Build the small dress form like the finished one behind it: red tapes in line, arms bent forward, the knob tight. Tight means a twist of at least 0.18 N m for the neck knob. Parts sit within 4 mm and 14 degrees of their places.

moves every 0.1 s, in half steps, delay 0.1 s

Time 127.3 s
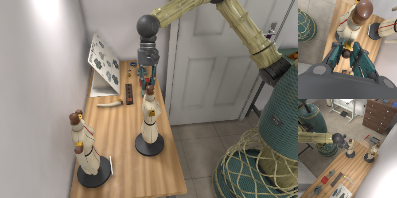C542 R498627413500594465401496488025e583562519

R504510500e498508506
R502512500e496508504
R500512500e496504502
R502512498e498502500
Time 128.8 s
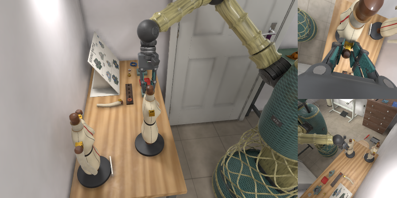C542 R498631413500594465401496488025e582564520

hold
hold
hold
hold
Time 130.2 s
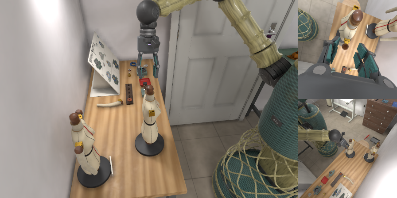C542 R498612417500594465401496488051e586560520

R500396498e512476475
R500402498e512476473
R500418498e510480477
R500440498e505486482
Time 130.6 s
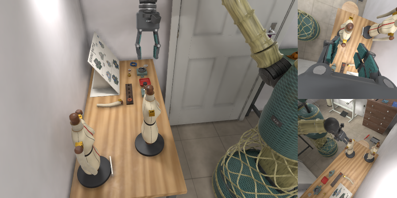C542 R498590417500594465401496488051e589555515

R500470500
R500492500
hold
hold
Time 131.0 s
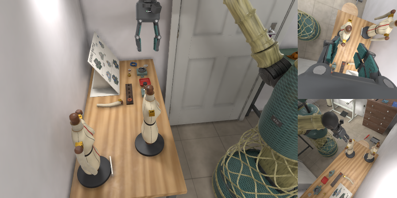C542 R498585417500594465401496488051e589553513

R500500498
R496506498500502500500
R490522495498506498500
R479544492498510494500e491502487
R467566491499516492500e488500477
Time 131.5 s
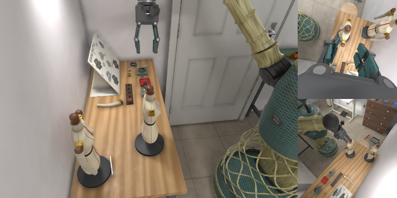C542 R496588416500593464400497491051e589553512

R459586489499524490500e482502473
R452606494499530488500e478506468
R444624502499536488500e475506464
R439640511501542488500e473508460
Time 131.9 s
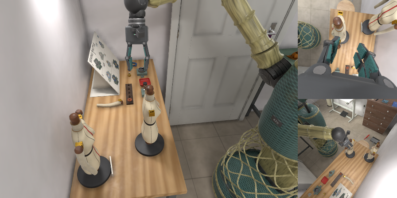C542 R487608415502593464401505510051e585554506

R438648523501546490500e473508458
R439654538503550490500e471510454
R440654554503554492500e472512452
R443652570504556496500e474512452
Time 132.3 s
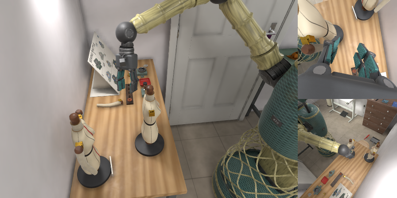C542 R473640421497594465411514543051e578556497

R446642584508556499500e474514452
R453628595510554501500e476512452
R458614601510552505500e478512452
R466596604510548507500e481510454
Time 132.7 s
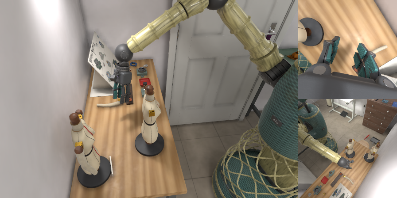C542 R461670439486595473435512575051e572560487

R472578602511544509500e483512459
R477560593511538509500e487510463
R484544579509530509500e488508467
R489528561508524507500e492506473
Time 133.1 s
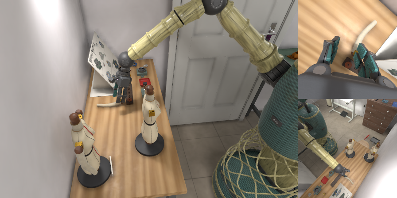C542 R455686460475596485461504592051e568563479

R493516542506516504500
R496508522504508504500
hold
hold
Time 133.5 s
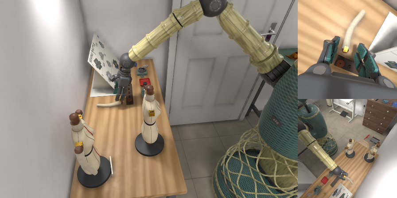C542 R453690468470595490470501595051e567564476

hold
hold
R496524496502500498497e486514477
R494548494502498498500e476526468
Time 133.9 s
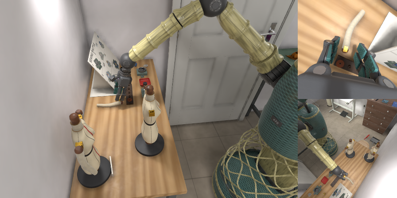C542 R453690468470595490470500595051e567564476

R494556494
R498542498
R500522500
hold
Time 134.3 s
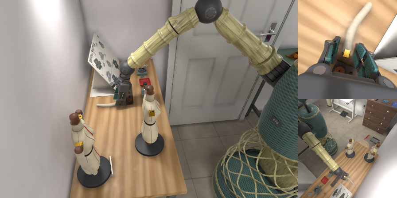C542 R452701467471595491470500595048e562570472

hold
R502498500
hold
hold
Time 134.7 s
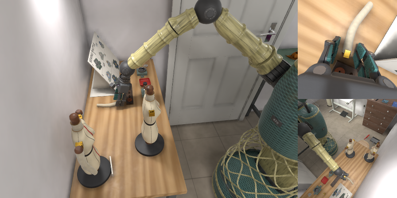C542 R452701467471595491469500595048e562570472

R500502498
R500506498
R500510500
R500510500
R502510500
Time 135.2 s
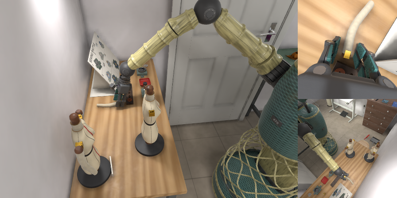C542 R452702467471595491469500595048e561571472

R502510498
R500498500
R500498500
hold
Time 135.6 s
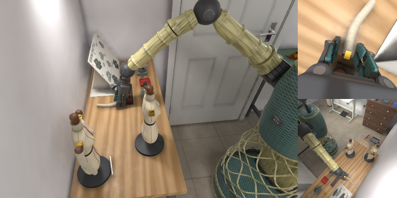C542 R452703467471595491469500595048e561571472

hold
hold
hold
R500500500500500500477
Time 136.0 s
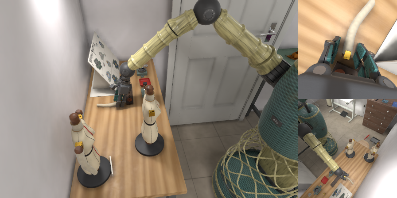C542 R452703467471595491469500595048e561571472

R502498500
hold
hold
hold
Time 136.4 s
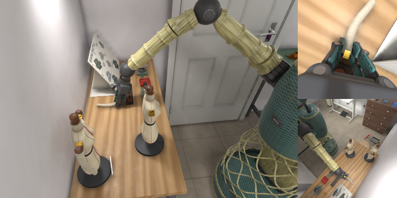C542 R452703467471595491469500595026e561571472

hold
R500490498497500512500
R500480498492500521500
R504472500490500529500
R502470500489502533500
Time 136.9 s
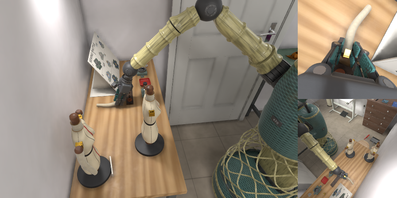C542 R452700467462591488470500595026e563568476

R500470498489500535500
R500470498489500535500
R500470500487500535500
R498472498487500537500
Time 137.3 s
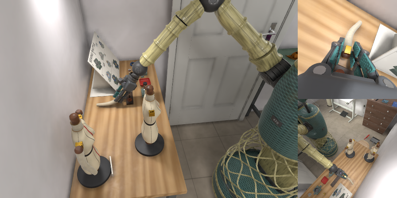C542 R452694467439577482470499596027e570564494

R496472498489500537500
R496472498489500535500e519550616
R494472496487498535500e516562613
R494474496487498537500e512574609
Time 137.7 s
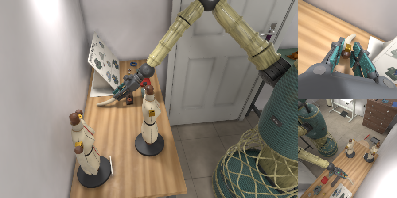C542 R451687466422557476471499596027e574571518

R492476497489498537500e510584603
R492478497489500535500e507590591
R494482498490500529500e505576569
R496486498492498523500
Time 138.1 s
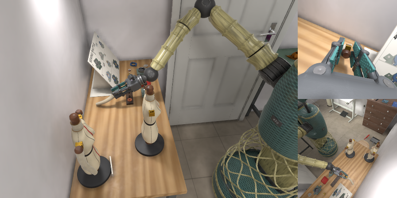C542 R450682466410533473471500596027e576587538

R498492498
hold
R500498498500500502500
R500500498500500502490
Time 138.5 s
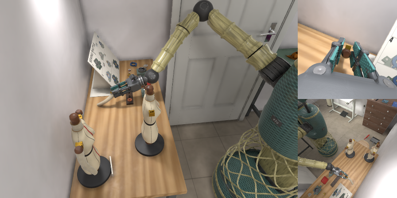C542 R449681466408526471470500595026e577594544

R500500500500500500490
R500500500500500500490
hold
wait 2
R502468494500502498500
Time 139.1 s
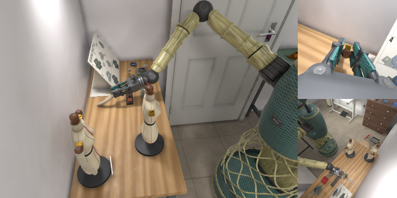C542 R449681466408525471470500595025e577595545

R503434488498508498500
R504410472496516496500e511402435
R505404460494526494500e508380398
R506400450493532491500e512370373
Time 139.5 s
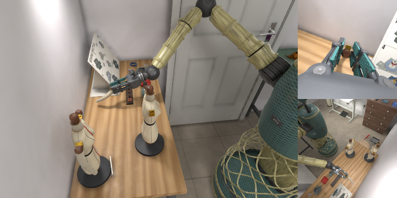C542 R450670464407526476475502597025e579584539

R510402447493536491500
R512404445493536491500
R512408441491536491500
R512410441491536491500e538406342
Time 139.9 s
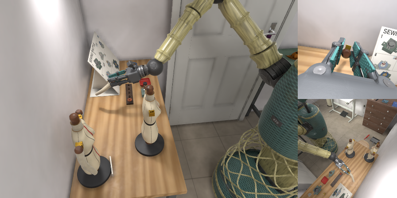C542 R452650453405531497499509600025e583558512

R515412439489536491500
R517414433489536491500
R517418431489536491500
R520424427487534491500
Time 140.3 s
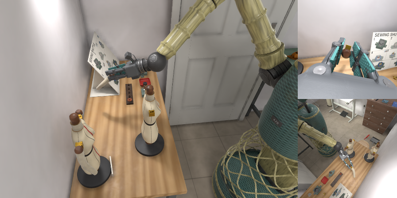C542 R455631441409538518526516595025e592541482

R522430421485534491500
R526436418483534493500
R531444414483532493500
R533454410481530493500
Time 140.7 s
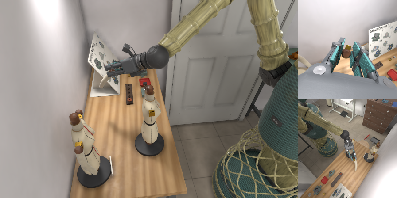C542 R461615422420548537552525582025e597537460

R533460406479530492500
R535468406479530490500
R537474409481528491500
R541480411479526488500
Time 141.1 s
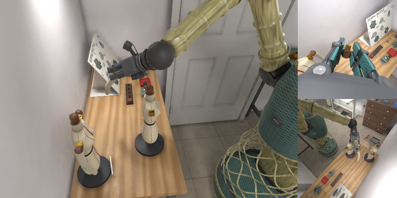C542 R469607402433560545570531564025e596539449

R543488411479526488500
R545498415477526486500
R544508417477524484500
R548516425477522480500
